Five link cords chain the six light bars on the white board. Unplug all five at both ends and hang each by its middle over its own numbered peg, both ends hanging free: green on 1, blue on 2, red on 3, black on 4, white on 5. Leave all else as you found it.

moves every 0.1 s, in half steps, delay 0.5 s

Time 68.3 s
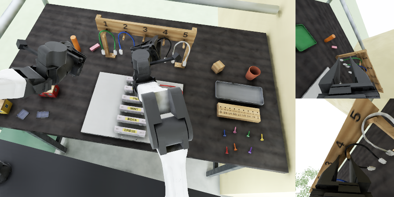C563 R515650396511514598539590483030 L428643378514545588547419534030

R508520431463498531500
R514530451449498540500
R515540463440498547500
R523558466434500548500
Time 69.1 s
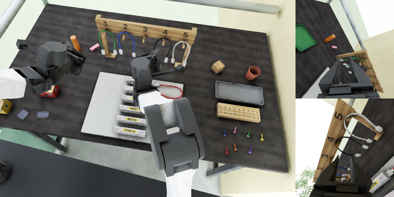C563 R515655380506535594526590465035 L428643378514545588547419534030

R509584465432500548500
R501596466438502544500
R491600471449502535500
R476594480466500523500
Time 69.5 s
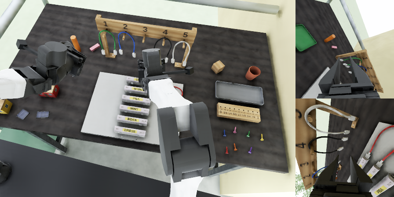C563 R518668373491570571503571430035 L428643378514545588547419534030

R467584489481498514500
R473562494
R480540504498500502465
R484524503
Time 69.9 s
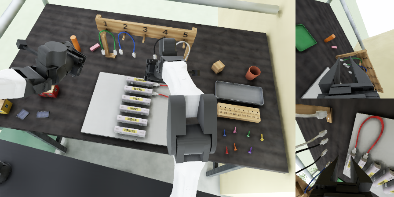C563 R520679368469586541488539409035 L428643378514545588547419534030

hold
hold
hold
hold
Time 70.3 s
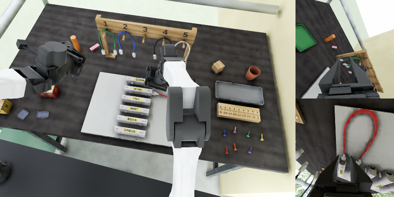C563 R516693365461588528485524404035 L428643378514545588547419534030

hold
hold
R547512492491506487500
R599504487488512475500
